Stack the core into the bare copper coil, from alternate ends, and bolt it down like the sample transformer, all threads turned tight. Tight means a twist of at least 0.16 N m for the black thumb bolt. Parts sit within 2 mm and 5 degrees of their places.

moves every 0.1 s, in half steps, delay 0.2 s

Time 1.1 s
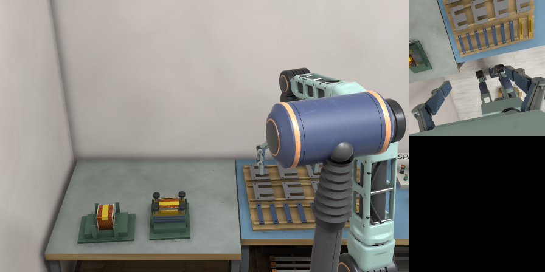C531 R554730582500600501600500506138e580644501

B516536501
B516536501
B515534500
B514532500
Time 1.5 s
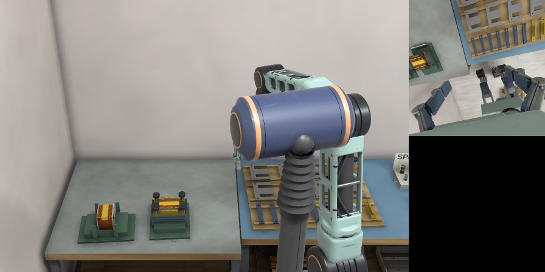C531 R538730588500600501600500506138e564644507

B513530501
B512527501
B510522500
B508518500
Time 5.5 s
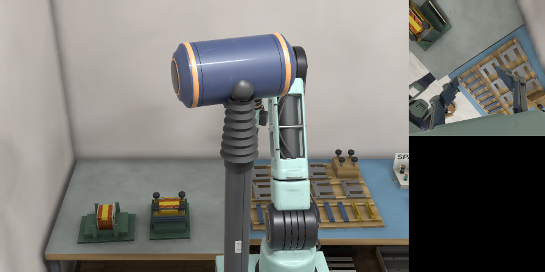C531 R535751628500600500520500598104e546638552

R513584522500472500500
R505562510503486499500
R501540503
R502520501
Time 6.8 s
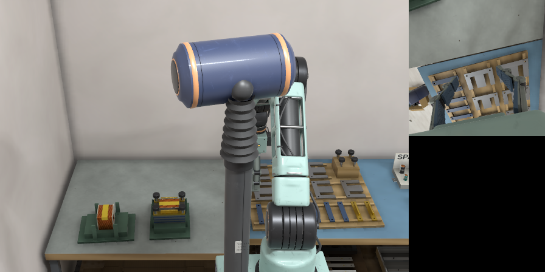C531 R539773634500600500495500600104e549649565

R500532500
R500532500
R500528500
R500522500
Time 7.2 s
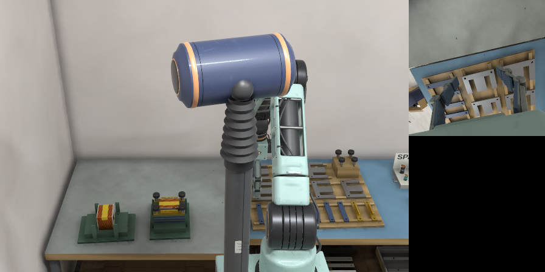C531 R540780634500600500495500600104e549653569

R500512500
R500504500
hold
R500500500500500500482
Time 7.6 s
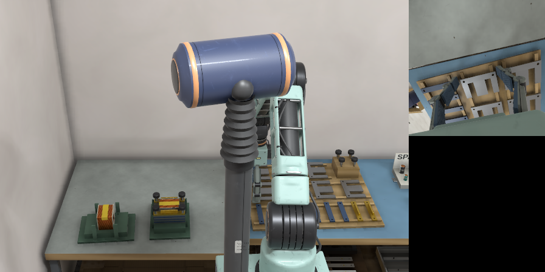C531 R540784634500600500495500600104e549654570

hold
hold
hold
hold
hold
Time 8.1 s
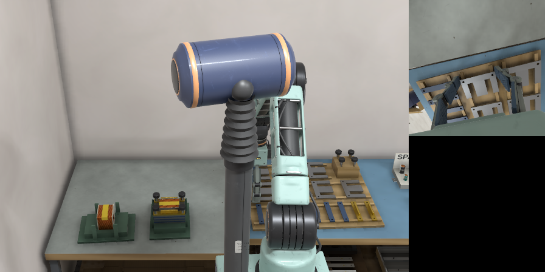C531 R540784634500600500495500600096e549654570

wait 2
R500480500
R498458499
R488428498
R473408492
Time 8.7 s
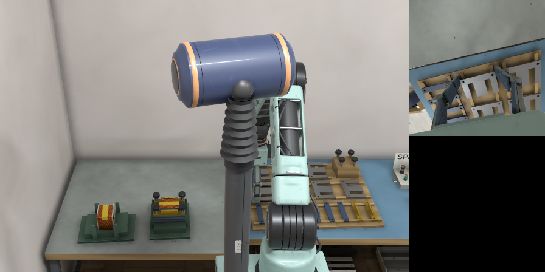C531 R540781634500600500495500600096e549652568

R441410480
R412428472
R391458466498498499500
R379484459
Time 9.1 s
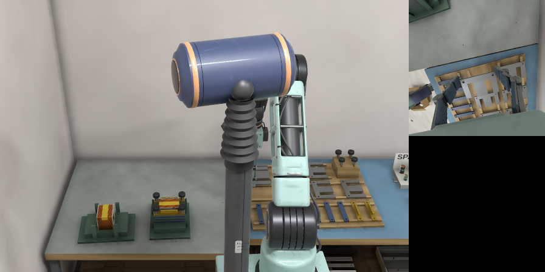C531 R530763631500600501495499600096e544643558

R375498458
R377500458
R379500459500498500500
R377500458
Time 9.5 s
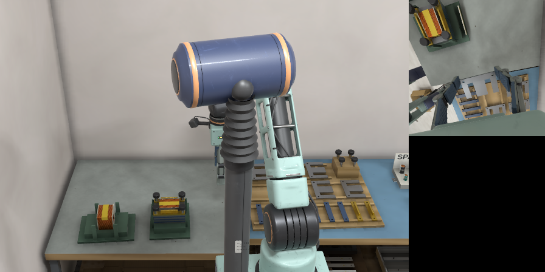C531 R504759622500600500495500600096e533642555

R374498459
R376498460
R379500459e435520491
R377500458499498502500
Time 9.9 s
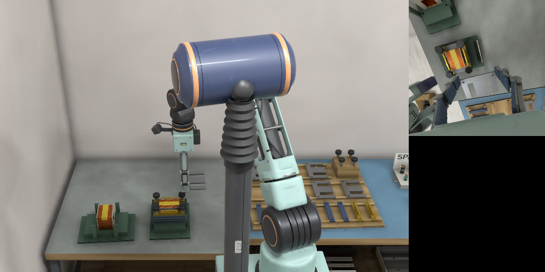C531 R476759613500600500494500600096e520645554

R376500460
R376500460
R375500458502498501500
R375500458
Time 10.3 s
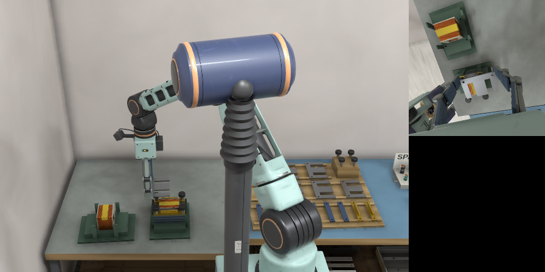C531 R449759605500600499493501600096e505652553

R379500459
R380502462499498502500
R387512464
R407524470
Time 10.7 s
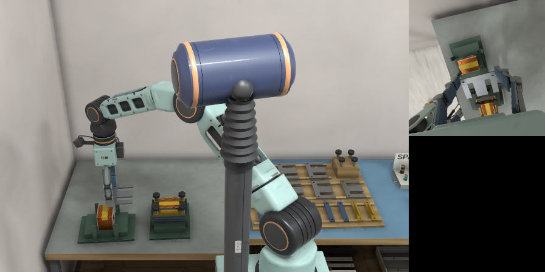C531 R421759595500600500492500600096e489665550

R441530482
R471530491
R492518499
hold
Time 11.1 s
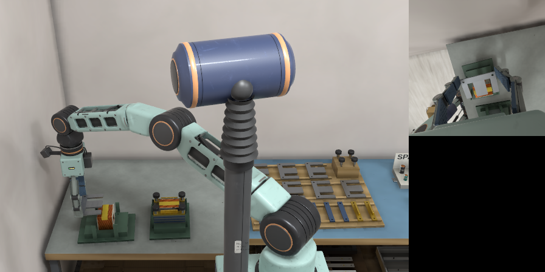C531 R404765590500600500492500600096e479679548

hold
hold
hold
R491504501
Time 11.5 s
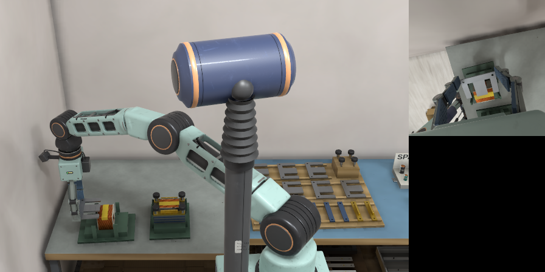C531 R403766590499600500492500600096e479679548

R485508501
R483512500
R487510501502502501500
R493518502
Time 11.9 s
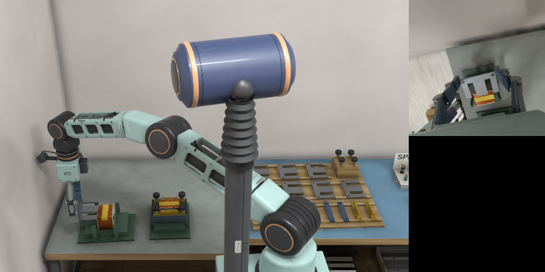C531 R401768590500600499492500600096e477684548

R502528501
R502538501
R502540501
R502538501
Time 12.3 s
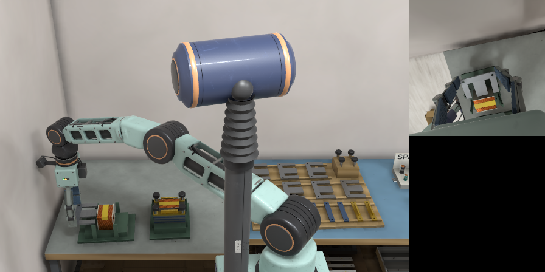C531 R400774590499600500492500600096e476687548

R508532501
R513518500
R518502503
R529498502
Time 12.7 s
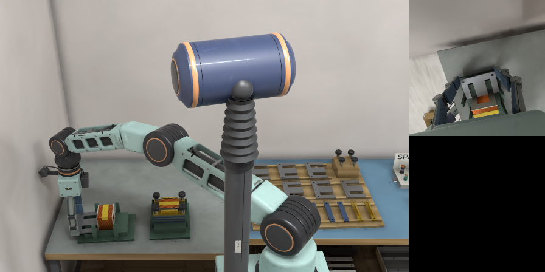C531 R401781590499600500492500600096e476688549

R535498504
R533500504
R523500502
R512500502
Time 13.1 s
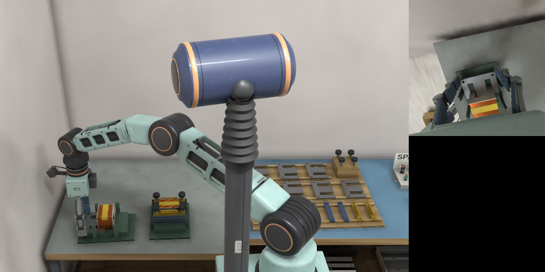C531 R408781591499600500492500600096e480680550

R506500502498500499510
R502500501498500499506
hold
hold
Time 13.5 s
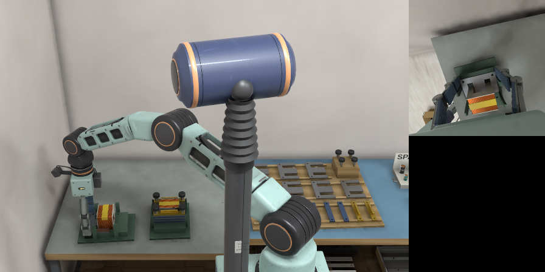C531 R410781591499600500493500600102e481679551

hold
hold
R500482500
R500458500
R502426501
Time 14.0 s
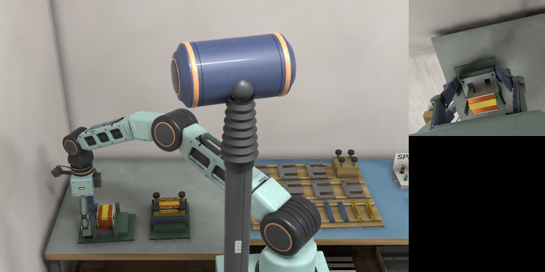C531 R410781591499600499492501600102e481678551

R512410502
R551418506
R594444512
R620472515
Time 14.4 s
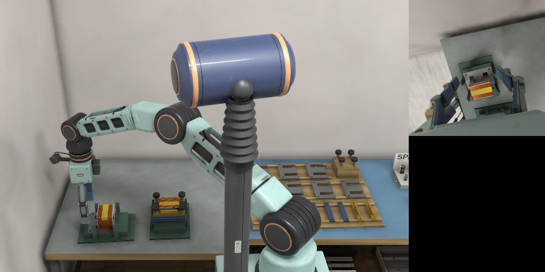C531 R412764591499600500492500600102e487667549

R627492513
R629500514501502498500
R629500514
R629500514
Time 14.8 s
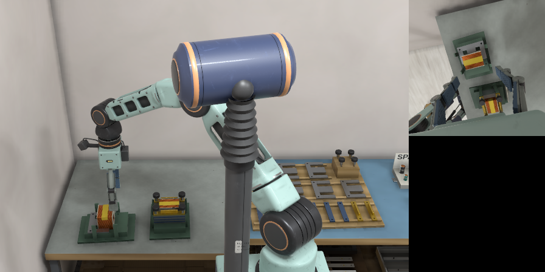C531 R438759594498600500493500600102e505648548

R629500514
R629498514
R630498512499502497500
R627500513e551474483
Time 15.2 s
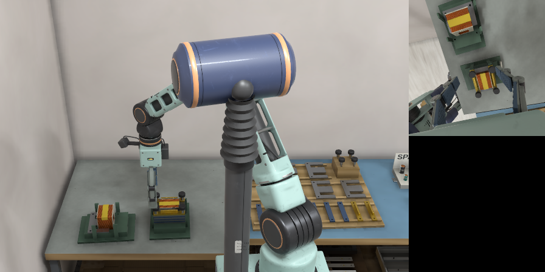C531 R467759597499600501493499600102e521638546

R629500516
R629500516
R629500514
R627500513
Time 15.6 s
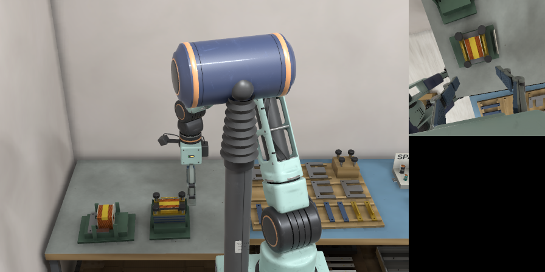C531 R496759600499600501494499600102e534633542

R627500513499502497500
R627508513
R617524514
R582554509
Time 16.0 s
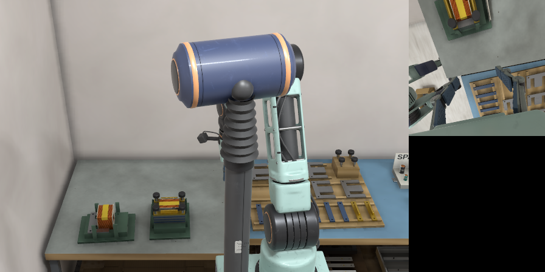C531 R524759603500600500495500600102e544631540

R543578505
R516572502
R504546501
R498522499
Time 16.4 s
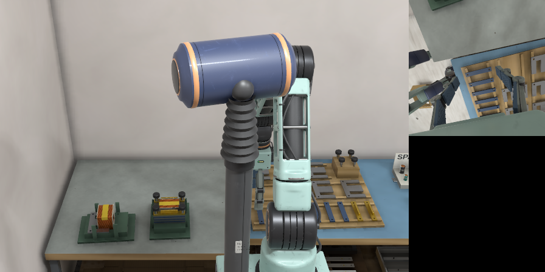C531 R540772604500600499495501600102e548636550

hold
R500500500
hold
R500500500
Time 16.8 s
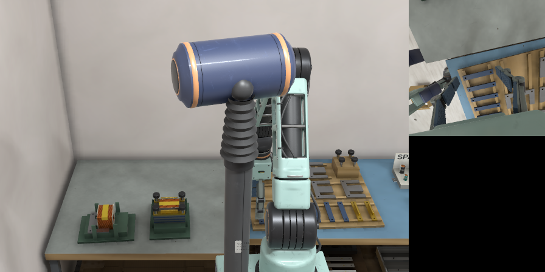C531 R540776604500600500495500600102e548637552

R500508500
R500518500
R498524499
R498526499
R499524497
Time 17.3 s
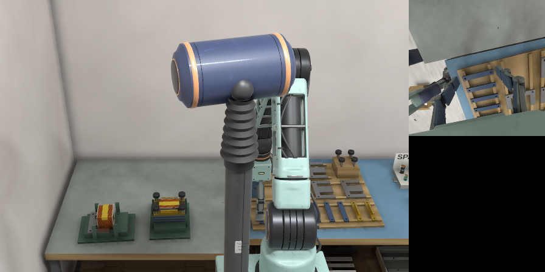C531 R540779604500600500495500600102e547639554

R501518498
R500510500
hold
hold
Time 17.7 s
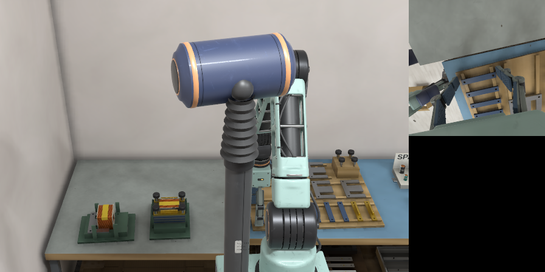C531 R540784604500600500495500600102e547641556

R500500500500500500484
hold
hold
hold
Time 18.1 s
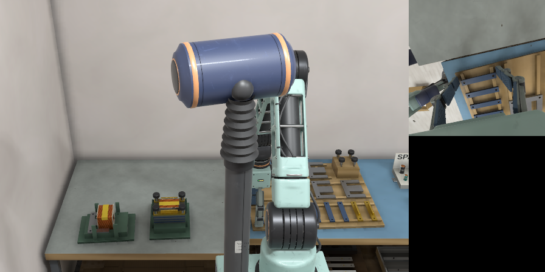C531 R540784604500600500495500600097e547641557

hold
hold
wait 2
R500482500
R497462501
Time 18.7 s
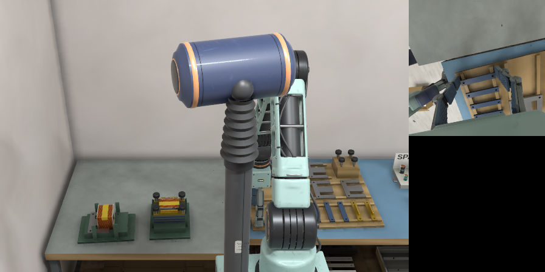C531 R540784604500600500495500600096e547641557

R491436501
R479416499
R451412494500500500500
R423424490
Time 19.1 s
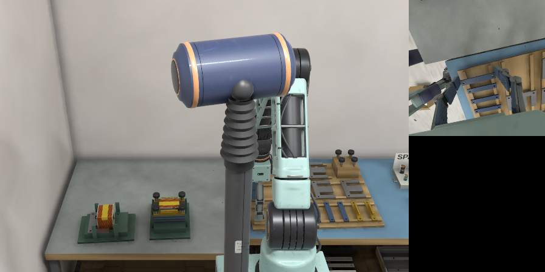C531 R538773604500600500495500600096e547635547

R397452489
R383478488
R379494487499498502500
R377498486e450510509
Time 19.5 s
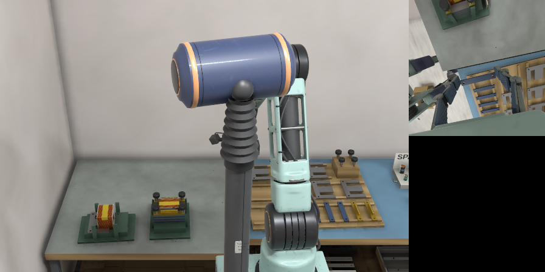C531 R520759602501600500495500600096e540631541

R379502487
R379502487
R379500487500498500500
R377500486
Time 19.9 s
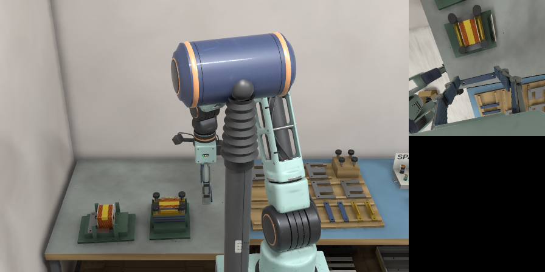C531 R493759599500600500494500600096e529635543

R379502487
R377500486
R379500487
R379500487501498503500
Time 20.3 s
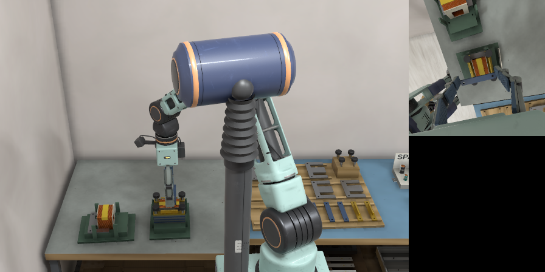C531 R465759597501600500493500600096e515641547

R377500486
R377502486
R379504487
R383508488
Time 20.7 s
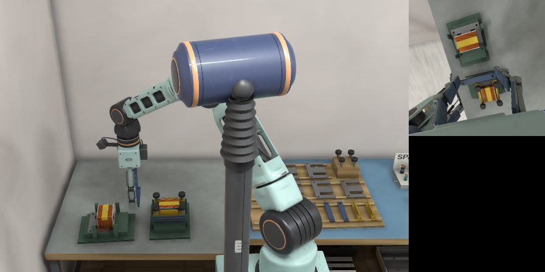C531 R438759594500600500493500600096e500652549

R397520489501498503500
R417534493
R450538496
R479534499
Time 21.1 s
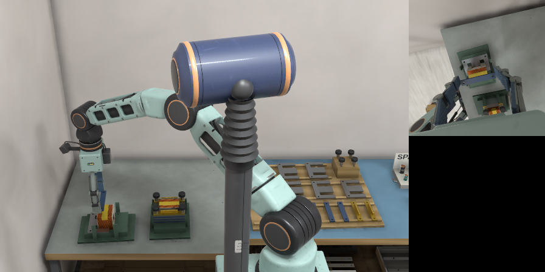C531 R414762591501600500492500600096e485669549

R495518502
hold
hold
hold
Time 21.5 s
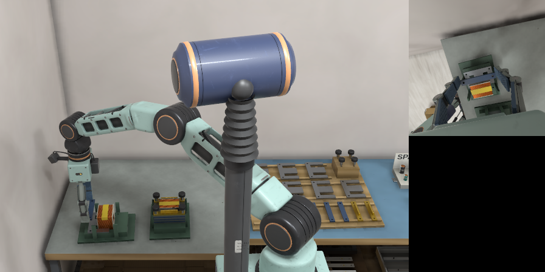C531 R410768591500600500492500600096e483673550

hold
R501510498
R501522498
R501530498
R500528500
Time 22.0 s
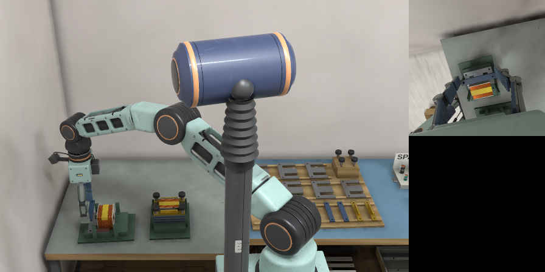C531 R410770591499600500492500600096e483674550

R500528500
R500528500
R500524500
R500518500
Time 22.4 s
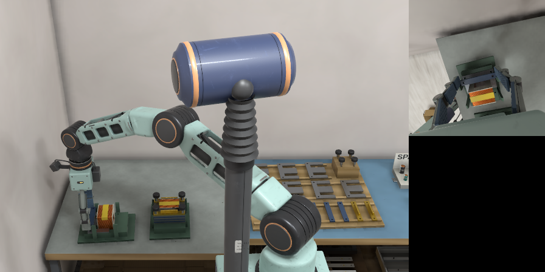C531 R410777591500600500492500600096e482677550

R500512500
R500506500500500500510
R500500500500500500507
R500500500
